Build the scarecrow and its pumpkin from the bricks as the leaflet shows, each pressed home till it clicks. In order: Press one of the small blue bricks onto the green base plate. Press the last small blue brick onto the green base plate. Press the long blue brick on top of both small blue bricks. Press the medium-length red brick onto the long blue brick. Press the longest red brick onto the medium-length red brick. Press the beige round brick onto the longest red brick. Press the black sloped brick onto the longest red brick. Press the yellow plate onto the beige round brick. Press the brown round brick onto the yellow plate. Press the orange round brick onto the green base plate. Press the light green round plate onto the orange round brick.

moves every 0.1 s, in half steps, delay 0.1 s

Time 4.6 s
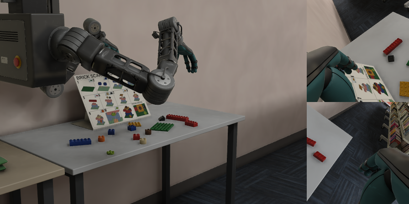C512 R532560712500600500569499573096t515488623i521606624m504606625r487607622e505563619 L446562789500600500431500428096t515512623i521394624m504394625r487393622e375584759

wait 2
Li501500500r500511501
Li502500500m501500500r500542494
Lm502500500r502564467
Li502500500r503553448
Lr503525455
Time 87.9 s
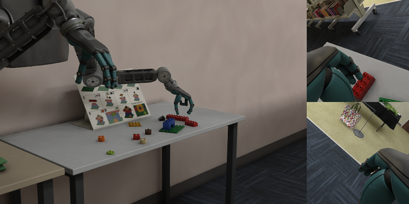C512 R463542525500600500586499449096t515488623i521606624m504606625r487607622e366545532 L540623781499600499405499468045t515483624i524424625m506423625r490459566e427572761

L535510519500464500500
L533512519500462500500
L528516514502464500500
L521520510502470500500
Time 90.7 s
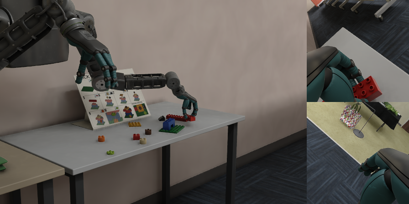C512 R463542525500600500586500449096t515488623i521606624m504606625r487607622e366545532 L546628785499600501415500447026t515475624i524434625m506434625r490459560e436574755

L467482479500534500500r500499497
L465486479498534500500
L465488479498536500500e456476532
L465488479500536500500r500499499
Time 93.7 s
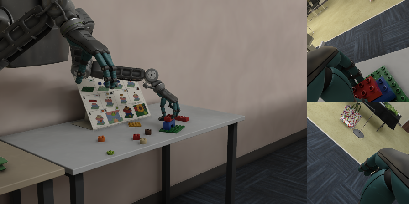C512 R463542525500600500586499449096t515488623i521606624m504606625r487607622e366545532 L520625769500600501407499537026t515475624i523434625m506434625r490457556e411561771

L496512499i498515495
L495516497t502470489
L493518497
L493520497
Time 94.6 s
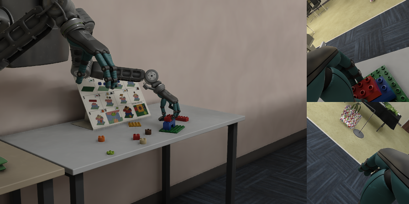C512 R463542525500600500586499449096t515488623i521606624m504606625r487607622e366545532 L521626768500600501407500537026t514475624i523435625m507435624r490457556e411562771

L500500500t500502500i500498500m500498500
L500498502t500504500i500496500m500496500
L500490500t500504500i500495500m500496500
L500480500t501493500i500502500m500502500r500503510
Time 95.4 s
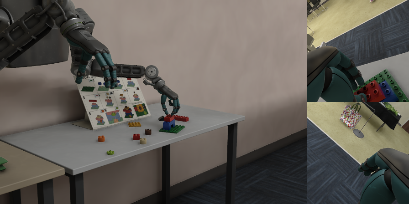C512 R463542525500600500586499449096t515488623i521606624m504606625r487607622e366545532 L520620768500600501407499537016t516468623i523436625m506436624r490460565e411560772

L495498503500502500500i500504500
L497502503t500494498i500504499m500503499r500500499
Lt502484495i499508498m499508497r500500497
Lt500496500i500504500m500504500r501500500
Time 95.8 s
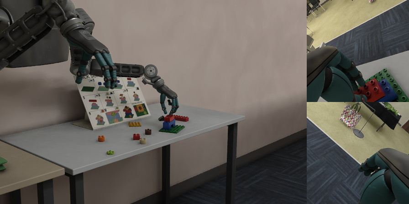C512 R463542525500600500586499449096t515488623i521606624m504606625r487607622e366545532 L519620769500600501407499538012t515466624i523440625m506439625r490460566e410559773

L500502498m500503501r500500501
Lt499504503i501501501m501501502
Lt500499501i500503501m500503501
Lt500496500i500504500m500505500
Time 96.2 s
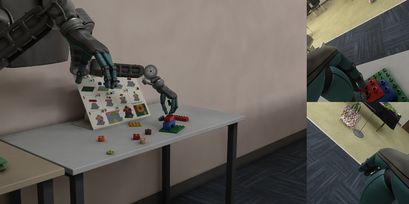C512 R463542525500600500586500449096t515488623i521606624m504606625r487607622e366545532 L519620769500600501407499538005t515463624i524443625m506444625r490460566e410559772

Lt500495500i500505500m500505500
Lt500495499i500503499m500502499
Lt502484494i498509497m499507496r500500498
L500506502t503473487i496514494m499513493r500500497
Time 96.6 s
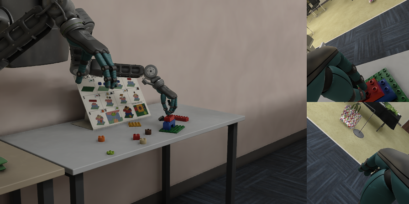C512 R463542525500600500586499449096t515488623i521606624m504606625r487607622e366545532 L519620769500600501407499538000t515458624i524448625m506448625r490460566e410559772

L501512504t503474487m499513493
L500514502t502484493i498509496m501507496r500500497
L500514498t501496498i500505498m503500500r500500497
L495520497500500502500t501499500i500504498m503498501
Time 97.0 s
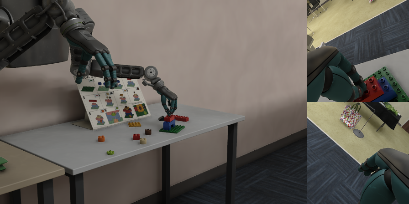C512 R463542525500600500586499449096t515488623i521606624m504606625r487607622e366545532 L520622770500600501407500538000t515452622i523448625m504453623r490460562e410560772

L491526496i499504499r500500497
L489532496t500498500i499505499r500499498
L488532494t500496499m500501500r500499500
Lt500497499
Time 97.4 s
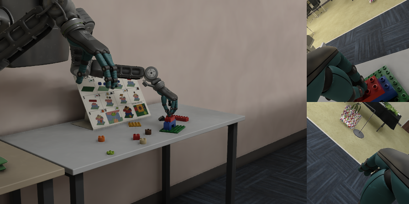C512 R463542526501600500586499449096t515488623i521606624m504606625r487607622e366545532 L520622770501600501407500538000t516453622i524448626m506452623r490459559e410560772

Lt499499500i499504498m500500501r500500502
hold
Lr500500502
L487530497r500500501
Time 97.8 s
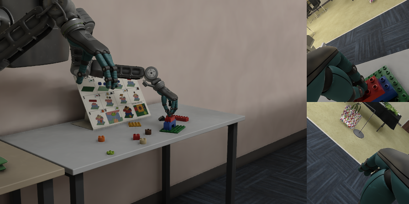C512 R463542526501600500586499449096t515488623i521606624m504606625r487607622e366545532 L520622770501600501407500538000t516453622i525449625m506452623r490459561e410560772

L489518498t499501500i499502499m500498500r500500502
L494506499t499507502i499497500m500493502r500501503
L496498501t499514502i499491500m500488502r500501504
L499490504t499512502i500494500m501490502
L504480509500496500500t499520501i499487500m501483501
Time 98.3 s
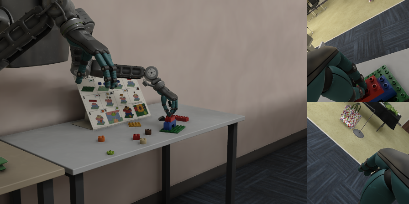C512 R463542525500600500586500449096t515488623i521606624m504606625r487607622e366545532 L520622770499600501407499538000t516457623i524445625m506448624r490460565e411560772

L505474515500490500500t500520500i500482500m500483500
L508480527498478500500m500484500
L511492539500468500500
L512500544500464500500
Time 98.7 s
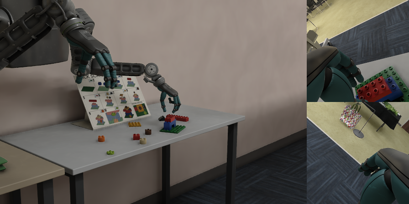C512 R463542525500600500586499449096t515488623i521606624m504606625r487607622e366545532 L521617773499600500404499530037t515480624i524427625m506428625r490460566e411559773

L512502546500464500500
L514504546500464500500
L514506546500464500500
L512508544502464500500
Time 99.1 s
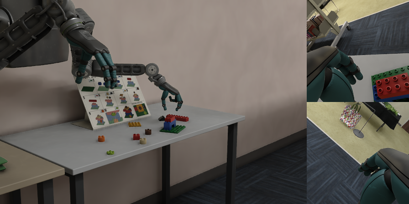C512 R463542525500600500586499449096t515488623i521606624m504606625r487607622e366545532 L523618783499600500400499503044t515483624i524424625m506424625r490460566e412561771

L512508544502464500500
L512508544500464500500
L514508546500464500500
L514508546502464500500
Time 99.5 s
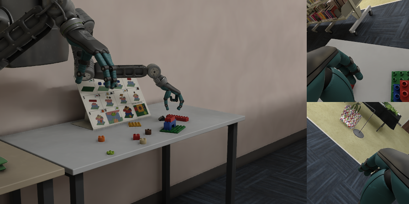C512 R463542525500600500586499449096t515488623i521606624m504606625r487607622e366545532 L526619793499600499403499475044t515483624i524424625m506424625r490460566e415565769

L512508546502466500500
L512508544500466500500e529506493
L512508546500464500500e532504495
L514508546502464500500
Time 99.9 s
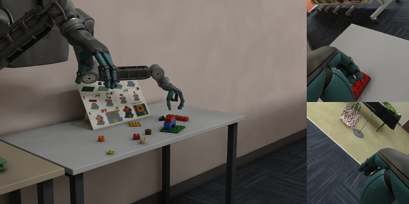C512 R463542525500600500586499449096t515488623i521606624m504606625r487607622e366545532 L529621803499600499413499450044t515483624i524424625m506424625r490460566e421567766

L514512544502464502500
L512514543500464502500
L512516543500464500500
L510520535502468500500
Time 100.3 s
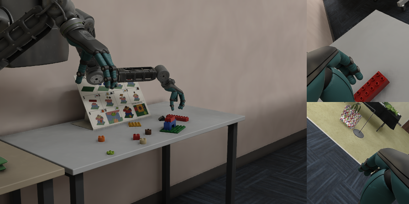C512 R463542525500600500586499449096t515488623i521606624m504606625r487607622e366545532 L532624813499600499430499429044t515483624i524424625m506424625r490460566e430568764

L507522523502474500500
L504514509500486500500
hold
hold
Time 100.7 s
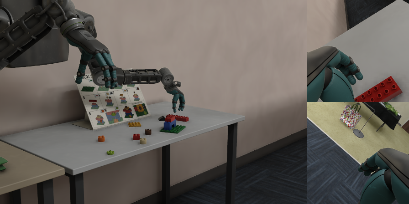C512 R463542525500600500586499449096t515488623i521606624m504606625r487607622e366545532 L533628818499600499445499417044t515483624i524424625m506424625r490460566e437569762

L496518499502500500500
L496534499
L496540499502500500500
L500534500t500495500i500505500m500505500
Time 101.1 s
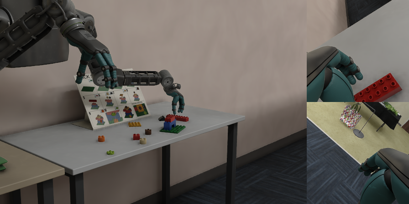C512 R463542525500600500586499449096t515488623i521606624m504606625r487607622e366545532 L533631818499600500445499417044t515483624i524424625m506424625r490460566e437570761

L500524500
L500512500t500495500i500505500m500505500
L500506500t500496500i500505500m500505500
Li500505500m500505500
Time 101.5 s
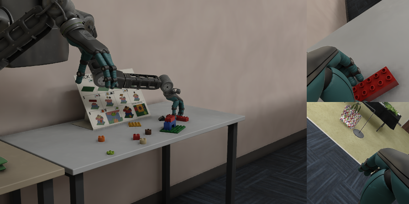C512 R463542525500600500586499449096t515488623i521606624m504606625r487607622e366545532 L533637818500600500445500417035t515479624i524429625m506428625r490460566e438571760

Lt500497500i500505500m500505500
Lt500501500i500505500m500505500
Lt500497499i500502499m500502499
Lt501487498i499505499m500505498r500500498
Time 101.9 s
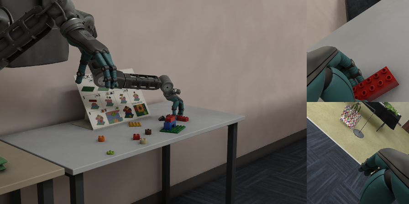C512 R463542525500600500586499449096t515488623i521606624m504606625r487607622e366545532 L533637818500600500445500417029t515478624i524433626m506433626r490460566e438571760

L500498500t502477494i499507497m499507496r500500497
L500482500500504500500t502476493i498509497m499509496
L500464498500510500500i498512497m499511496r500500497
L497450495500520500500t501478494m500512496r500500497
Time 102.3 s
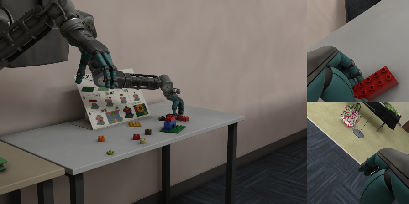C512 R463542525500600500586499449096t515488623i521606624m504606625r487607622e366545532 L533635818500600500444500417026t516475624i524433625m506433625r490460563e437570760

L496444491500532500500t501479494i499513497
L494442483500538502500r500500497
L494444475500538500500
L492454463500538500500r500499497
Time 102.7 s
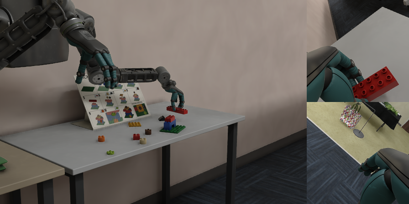C512 R463542525500600500586500449096t515488623i521606624m504606625r487607622e366545532 L532624816499600501428500431026t515475624i524434626m507434625r490460560e430568765

L488464454500538500500
L486476446498538500500e461486517
L485486442498538500500t502478493m499511496r500499498e462486515
L486492439498538500500
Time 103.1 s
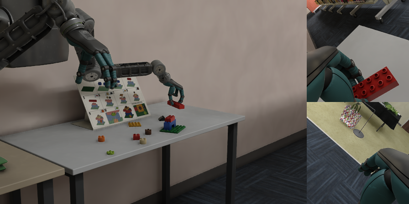C512 R463542525500600500586500449096t515488623i521606624m504606625r487607622e366545532 L530615806500600501411500454026t515475624i524434626m507434625r490459557e421565769

L486496439500538500500
L485500440500538500500
L485500440498538500500
L485500440498536500500
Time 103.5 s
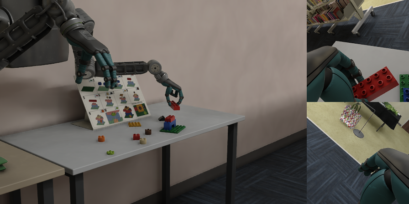C512 R463542525500600500586499449096t515488623i521606624m504606625r487607622e366545532 L527614793500600502402500482026t515475624i524434626m506434625r490458556e415562771

L485500440498536500500
L484502438498538500500
L486502439500538500500
L487508441500538500500
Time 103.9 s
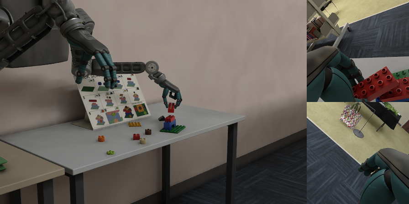C512 R463542525500600500586500449096t515488623i521606624m504606625r487607622e366545532 L523614779500600501401500510026t515475624i524434626m506434625r490458556e411560772

L488514447498536500500
L492520465498524500500
L497522484500514500500
L499514496
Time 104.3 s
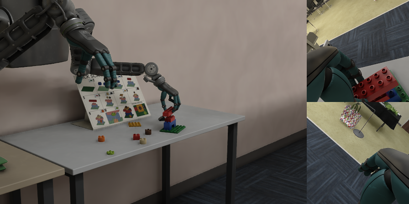C512 R463542525500600500586500449096t515488623i521606624m504606625r487607622e366545532 L521617769500600501406500534026t515475624i524434626m506434625r490458556e410559773

hold
L500500500
hold
hold
L502502502496500499500
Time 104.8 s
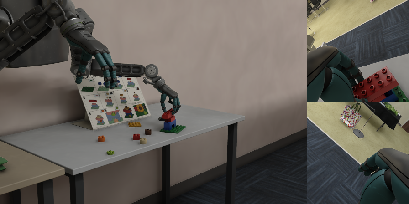C512 R463542525500600500586499449096t515488623i521606624m504606625r487607622e366545532 L521619768500600501407500537026t515475624i524434626m506434625r490458556e411559773

L507502503494500499500
hold
L502502502
hold
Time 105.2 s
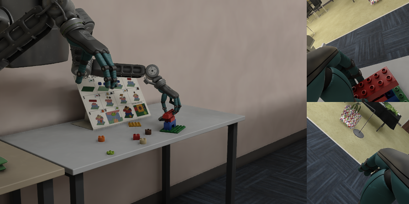C512 R463542525500600500586499449096t515488623i521606624m504606625r487607622e366545532 L522619768501600498407501537026t515475624i524434626m506434625r490458556e411560772

hold
L500502500
hold
L500504500
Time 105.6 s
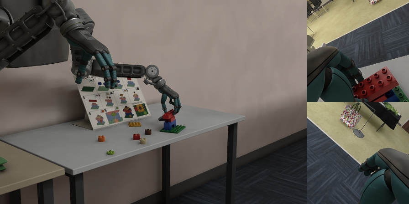C512 R463542525500600500586499449096t515488623i521606624m504606625r487607622e366545532 L521620768500600498407501537026t515475624i524434626m506434625r490458556e412560772

L500504500
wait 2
L498506500t503472491i498515495m500514495r500499500
L498510498t503470490i497516495
L496514499m499514494
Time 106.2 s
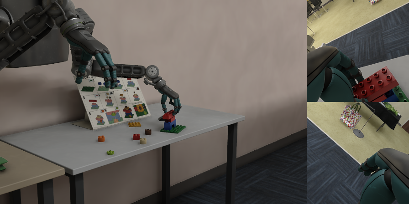C512 R463542525500600500586499449096t515488623i521606624m504606625r487607622e366545532 L522620768501600498407501537026t515475624i524434625m506434625r490458556e412560772

L493518497
L493518497
hold
hold
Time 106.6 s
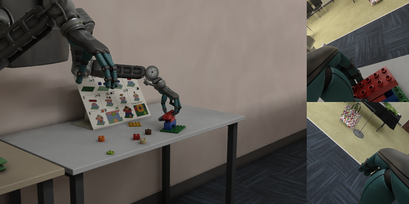C512 R463542525501600500586499449096t515488623i521606624m504606625r487607622e366545532 L522621768501600498407502537026t515475624i523435625m506435624r490457556e411560772

L496508499t501484496i500508498m500507498
L500502500t500499500i500501500m500501500
L500502500t500502500i500498500m500498500
L500500500t500504500i499496500m500496500
L498492500t500504500i500495500m500495500
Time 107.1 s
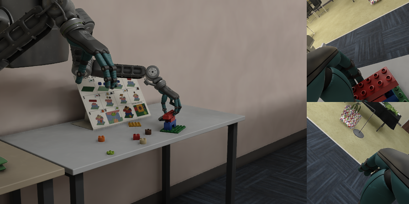C512 R463542525500600500586499449096t515488623i521606624m504606625r487607622e366545532 L522621768501600498407501537030t515478624i523433626m506433625r490457556e412560772

L500480500t501494499i501503499m500502500r500503510
L500476500t502480496i500510498m500509498r500502508
L498476500t500495500i501504500m501503500r500502509
L496484501t500499501i500503501m501503501
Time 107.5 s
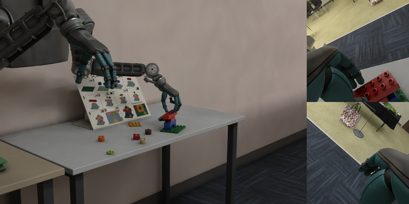C512 R463542525500600500586499449096t515488623i521606624m504606625r487607622e366545532 L522617768501600498407501537017t516468623i523437624m506436624r490460563e411559773

L496492501502502502500t499503502i501501501m500502501
L496498501t500499501i500503500m500504501
L496500501502500500500t500496500i500506500m500505500
L496504501t500495500m500505500
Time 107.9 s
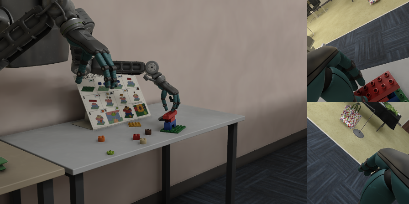C512 R463542525500600500586499449096t515488623i521606624m504606625r487607622e366545532 L521615768500600500407500538017t515470624i524439625m506438625r490460566e411558774

L498504500t500495500i500505500m500505500
Lt500496500i500506500m500505500
Lt500496500i500506500m500505500
Lt500496500i500506500m500505500
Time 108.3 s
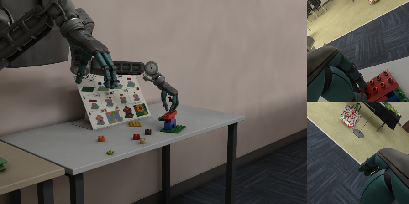C512 R463542525500600500586499449096t515488623i521606624m504606625r487607622e366545532 L520615769500600500407500537005t515465624i524445626m506444625r490460566e410559773

Lt500496500m500504500
Lt500495500m500503500
Lt499495500
Lt500493498i499504498m500504498r500500499
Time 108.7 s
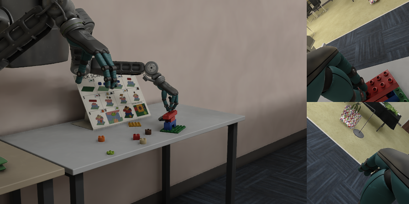C512 R463542525500600500586499449096t515488623i521606624m504606625r487607622e366545532 L520615769500600500407500537000t515460625i524449626m506449626r490460566e410559773

L502506500502500502500t501487495i498506497m499506496r500500497
L506512499t501486494i498507497m499507496
L504514499t501490496i498505498m499505498r500500497
L498516498t501492497i499505498r500500497
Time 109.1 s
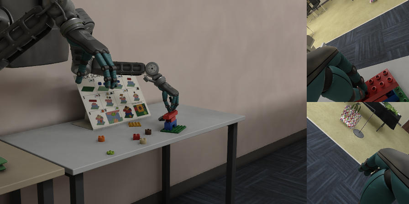C512 R463542525500600500586499449096t515488623i521606624m504606625r487607622e366545532 L521616768500600501407499537000t515457624i524450625m506450624r490460564e411559773

L493522497t501495499i499506498m500504499
L493528495t501494498i499503499r500499498
L491532496t501493498i498506498m500505498
L489536496t501491497i498507498
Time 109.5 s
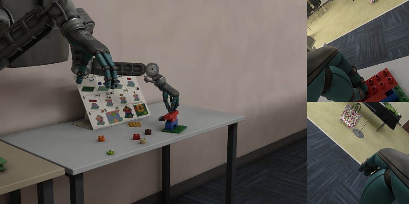C512 R463542526501600500586499449096t515488623i521606624m504606625r487607622e366545532 L522617769501600501407500537000t515457624i524451625m506451625r490459561e411559773

Lt501490496m499506497
Lt501489496i498508497
Lt502488496i497507497m499507497
L485536497t502487495i497507497
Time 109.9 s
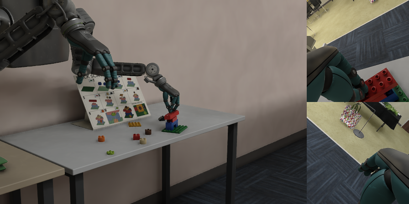C512 R463542526501600500586499449096t515488623i521606624m504606625r487607622e366545532 L522617768501600502407500537000t514458623i524453624m506451625r490459560e411559773

L485532497t502486495m500508496
L489518498t503484494i497508497r500499499
L494504499i496509496m499509495
L496494501t502482493
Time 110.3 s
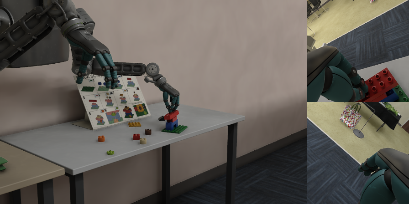C512 R463542525501600500586499449096t515488623i521606624m504606625r487607622e366545532 L522617768500600502407500537000t515457624i525453625m507451625r490458560e411559773

L500488502t502481492i496509496r500500499
L508490500500502500500t502488495i498502498m500504497
L510496500t502488495
L506500499t503486495i498503498m500505497
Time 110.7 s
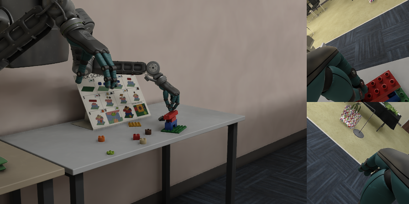C512 R463542525500600500586499449096t515488623i521606624m504606625r487607622e366545532 L522615769499600501408499538000t514458624i523454624m506451625r490458559e412558774

Lt504478490i497508496m499510494
Lt504475489i497509495m499511494r500500499
Lt504475488i497510495
L502502500t504478489i498509495m500510494r500499498
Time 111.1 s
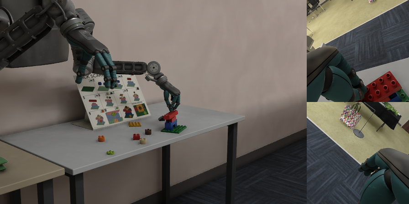C512 R463542525500600500586499449096t515488623i521606624m504606625r487607622e366545532 L523615768499600501408499538000t513456623i521452625m504452624r490458558e413558774

L501506496500498498500t503488494i501506497m502505497r500499497
L503512493t503498499i503502500m503500500
L501516496t502502500i503500500m503498501r500499498
L498518498i501498501r500500501e500498500
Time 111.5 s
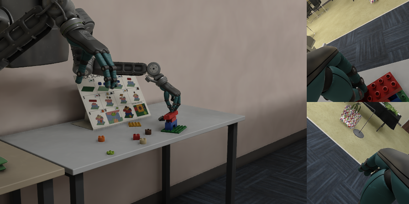C512 R463542525500600500586499449096t515488623i521606624m504606625r487607622e366545532 L524616768501600501407500537000t514457623i523452625m505450625r490457555e413559773

L493524497t500499499r500501503
L489528496i501496501r500502504
L487530497r500501503
L485534497
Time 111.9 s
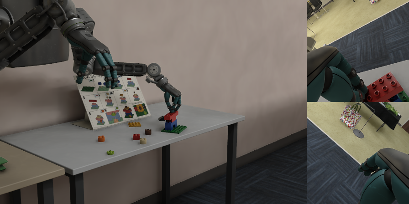C512 R463542525501600500586499449096t515488623i521606624m504606625r487607622e366545532 L524617767502600501407501537000t513460623i523454624m505451624r490458558e413559773

Lr500500501
Li502494502m500498502r500500501
hold
Lt500497499
L484530500
L488518501m500497502
L492506500i503494502
